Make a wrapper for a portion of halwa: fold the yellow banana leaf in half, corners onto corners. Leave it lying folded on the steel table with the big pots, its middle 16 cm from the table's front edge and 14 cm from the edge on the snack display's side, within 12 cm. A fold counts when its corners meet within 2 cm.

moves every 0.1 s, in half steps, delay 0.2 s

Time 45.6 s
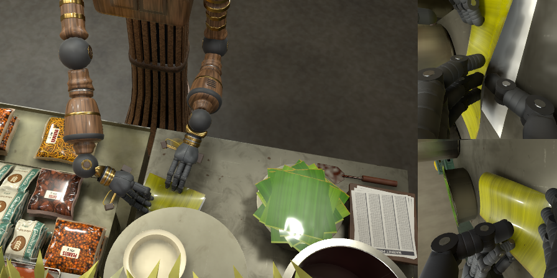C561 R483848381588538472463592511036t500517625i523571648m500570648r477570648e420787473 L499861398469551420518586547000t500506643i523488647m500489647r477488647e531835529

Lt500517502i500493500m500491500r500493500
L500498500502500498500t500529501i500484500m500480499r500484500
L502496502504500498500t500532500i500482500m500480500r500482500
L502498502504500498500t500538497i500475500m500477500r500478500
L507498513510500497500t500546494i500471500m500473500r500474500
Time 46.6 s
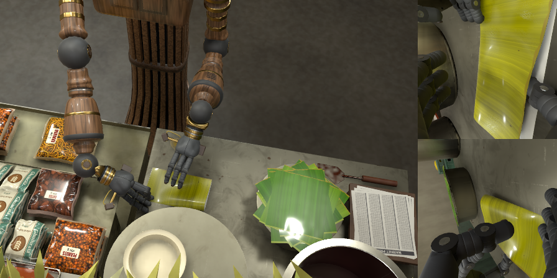C561 R483848382588538472464592511037t500517624i523571648m500571648r477571648e420785472 L503853404473568432524573564097t500559642i523445647m500445647r477445647e533835526

L521492496532502487500t500522494
L519488492529504489500t500510497
L520482484527504489500t500488505
L518480478528504487500t500478508
L515482471530504487500t500478507
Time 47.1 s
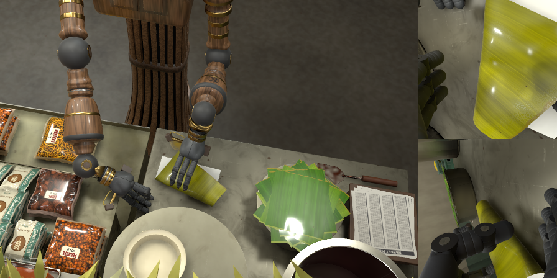C561 R483848381588539473463592512036t500517624i523571648m500571648r477571648e420785472 L508851403480586453532551579118t500580638i523444647m500444647r477445647e533832509

L511486469529504489500t500485504
L510490467529502489500
L508496467529502489500
L506500464528502487500
L504502462528500487500
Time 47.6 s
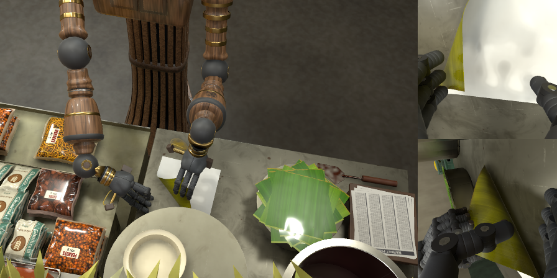C561 R483848381588538473463592512036t500517624i523571648m500571648r477571648e420785472 L512848395490597479539523589097t500559645i523444647m500444647r477445647e528822487

L500502460527500489500
L498504458527500489500
L499504468521500490500
L499502486
hold
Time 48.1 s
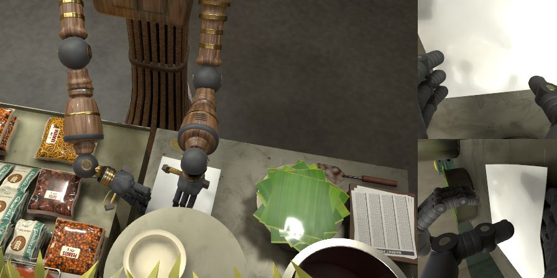C561 R483848381588538473463592512036t500517624i523570648m500571648r477571648e420785472 L512848386501600504541496591096t500558645i523444647m500444647r477445647e521806467

hold
hold
hold
hold
Lt500499503i500517501m500517501r500517501
Lt500504501
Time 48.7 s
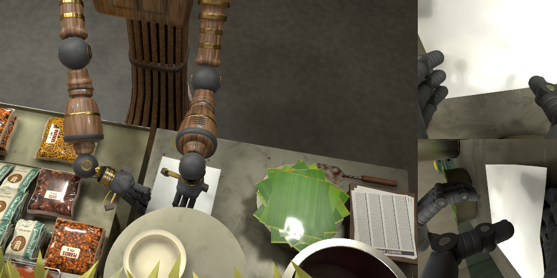C561 R483848381588538473463592511036t500517624i523570648m500570648r477571648e420785472 L512849385501600504541496591096t500558645i523444647m500444647r477445647e521805467

Lt500511498m500514501r500514501
Lt500516496i500512501m500511501r500512501
Lt500514496i500511501m500511501r500511501
Lt500511497i500511501m500511501r500511501
Lt500509497i500511500m500511500r500512500
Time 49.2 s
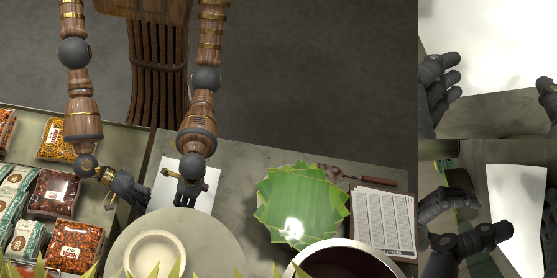C561 R483848381588538473463592511036t500517624i523570648m500570648r477571648e420785472 L512849385501600504541496591089t500571643i523465649m500465648r477466649e521805467

Lt500508497i500512499m500512499r500512499
Lt500508498i500512499m500512499r500512499
Lt500507498i500512499m500511499r500512499
Lt500507497i500511498m500511498r500511498
Lt500508496m500508499
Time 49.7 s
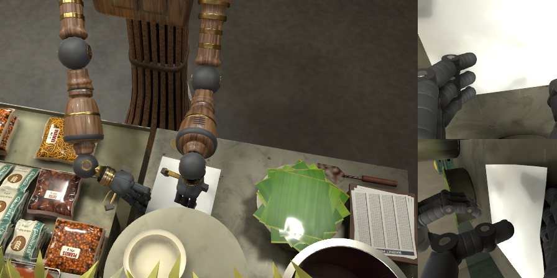C561 R483848381588538473463592511036t500517624i523570648m500570648r477571648e420785472 L512849385501600504541496591083t500584640i523484648m500483648r477485648e521805467

R500504502e499512506 Lt500508495
R494500501e501544524 L500500504500498500500t500508496i500502500
R485496506e502574542 L499502512498498500500t500507495
R479492510e500568542 L498502516498498500500t500507495
R479488512 L498498518498496500500
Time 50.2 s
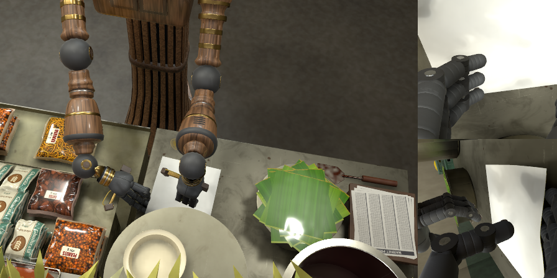C561 R481848381588538473463592512038t500517624i523572647m500572647r477572647e420793477 L512849386501600504540496591087t500594634i523490647m500490647r477490647e521807468

R481486510 L498498516498496502500t500503498
R481488510 L500500516498498502500t500500499
R483488506 L502502516498498500500t500499500
R487494505
Lt500501500
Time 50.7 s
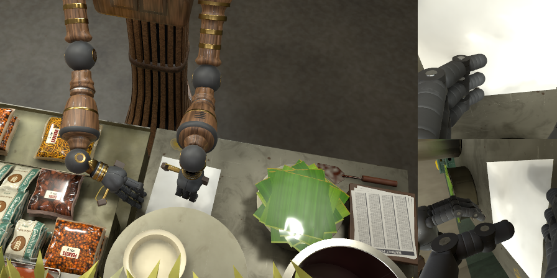C561 R477845384588538473463592511039t500517624i523572648m500574647r477574647e420803483 L512849391501600501538499593090t500598631i523490647m500490647r477490647e522811473

hold
R498500500
hold
hold
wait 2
R481470504500500504500 L497502528496494502500
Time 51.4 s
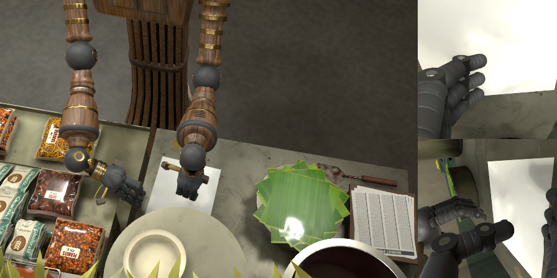C561 R477844384588538473464592511039t500517624i523572647m500574647r477574647e420803484 L512849391501600501538499593091t500598631i523490647m500490647r477490647e522811473

R467440507501502506500 L497506552492490503500
R465428508503502508500 L495512562490488503500
R467426509503502508500 L496518560488488503500
R467428507501502508500 L496528554490488503500
R469432505503500508500 L497534546494488503500
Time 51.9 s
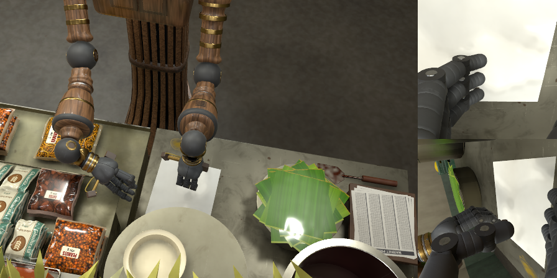C561 R468828386585545472457589514039t500517624i523574647m500574647r477574647e420807487 L511853404498600492528508596091t500598631i523490647m500490647r477490647e523822487

R470430501503498508500 L498542536498488502500
R468430501503500508500 L497546528502492500500
R468430501503500508500 L498536516
R472434501503498508500 L499522506502498500500
R482458500 L500510502
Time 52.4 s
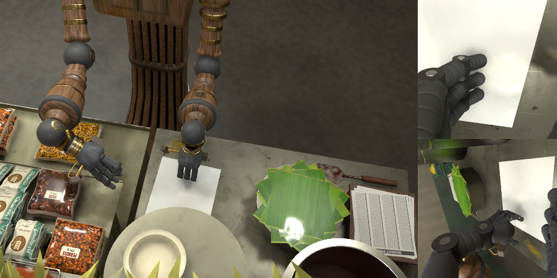C561 R460811386581552473451586516039t500517624i523574647m500574647r477574647e417805484 L510862412498600491521510597091t500598631i523490647m500490647r477490647e524828499

R494486499500500502500 L500504500
R500500500
hold
hold
L500504502
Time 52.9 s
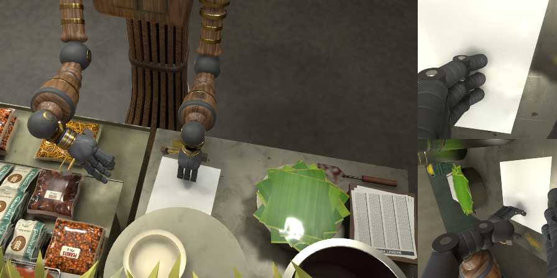C561 R458805386580554473449584517039t500517624i523574647m500574647r477574647e416803483 L510863412498600491520509597090t500598631i523491647m500490647r477491646e524828499

L500506502
hold
L499508506
L499508532
L497506562502498498500
L498508576502496498500
L498508578500496500500
